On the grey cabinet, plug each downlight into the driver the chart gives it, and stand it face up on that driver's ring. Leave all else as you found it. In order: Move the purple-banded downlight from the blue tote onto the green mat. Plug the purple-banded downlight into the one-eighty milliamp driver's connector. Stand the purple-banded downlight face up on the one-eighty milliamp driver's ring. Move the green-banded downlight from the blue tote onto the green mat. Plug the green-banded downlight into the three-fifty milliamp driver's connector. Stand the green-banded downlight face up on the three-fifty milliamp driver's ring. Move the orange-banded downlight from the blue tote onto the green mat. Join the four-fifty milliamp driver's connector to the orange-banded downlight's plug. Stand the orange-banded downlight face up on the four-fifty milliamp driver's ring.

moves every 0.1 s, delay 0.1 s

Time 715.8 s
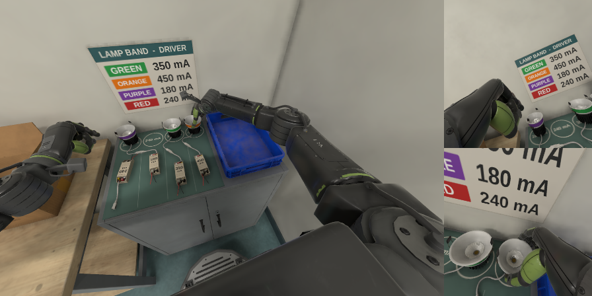C548 R461623403458591495487500599078t515502624i521597625m504592625r488592622l472592608e546573334 L399583336500566575532571437000t521456580i518453624m506457575r490460566l478461560e370574217 E480548

R502499499t500487499i500505500r500510500l500508497
Rt500492499i500503500r500509500l500507497
Rl500506497
hold
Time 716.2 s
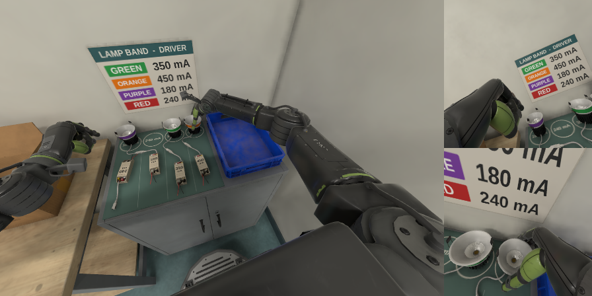C548 R461623403458591495487500599096t515490624i521602625m504603625r488603622l472600604e546573334 L399583336500566575532571437000t521456580i518453624m506457575r490460566l478461560e370574217 E480548

hold
R501496499
R501492499
R502486499e500491502
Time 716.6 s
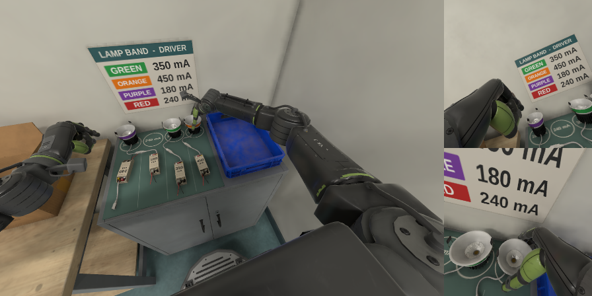C548 R461621403458591495487500599096t515490624i521603625m504603625r488604622l472602603e547573334 L399583336500566575532571437000t521456580i518453624m506457575r490460566l478461560e370574217 E480548

R503481499
R504474499
R505469499
R507468499
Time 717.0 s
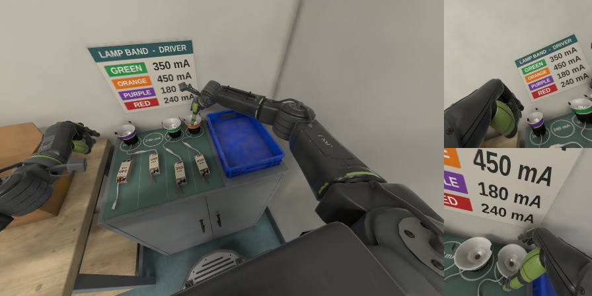C548 R462611403458591495487500599096t515490624i521603625m504603625r488604622l472602603e549567335 L399583336500566575532571437000t521456580i518453624m506457575r490460566l478461560e370574217 E480548

R507471499
R506478500
R504485499
R503492499
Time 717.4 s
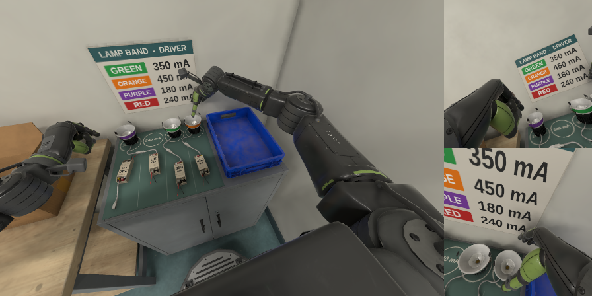C548 R464602403458591495487500599096t515490624i521603625m504603625r488604622l472602603e551563336 L399583336500566575532571437000t521456580i518453624m506457575r490460566l478461560e370574217 E480548

hold
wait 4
R501500499
hold
hold
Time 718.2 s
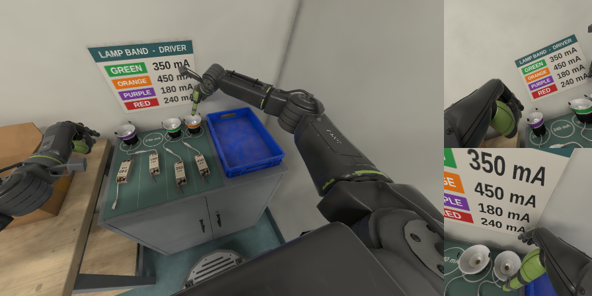C548 R465602403458591495487500599096t515490624i521603625m504603625r488604622l472602603e551563335 L399583336500566575532571437000t521456580i518453624m506457575r490460566l478461560e370574217 E480548

hold
R504498494
R508496488e512496500
R514494481
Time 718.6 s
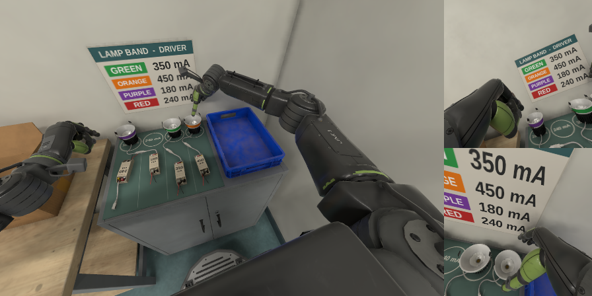C548 R466601401459591495487500599096t515490624i521603625m504603625r488604622l472602603e554562335 L400583336500566575532571437000t521456580i518453624m506457575r490460566l478461560e370574217 E480548

R518490474
R523489468
R526488464
R527488462e536494491
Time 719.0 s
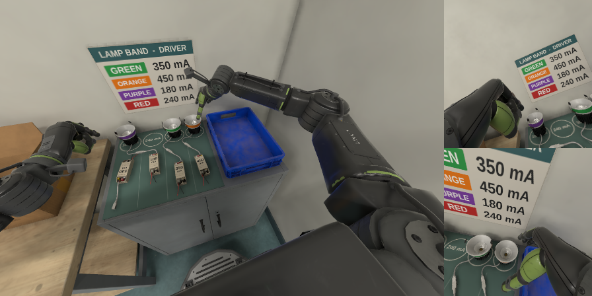C548 R475597388458591496487499599096t515490624i521603625m504603625r488604622l472602603e569561333 L399583336500566575532571437000t521456580i518453624m506457575r490460566l478461560e370574217 E480548

R526488461
R523489465t500501500
R520491471
R514492479
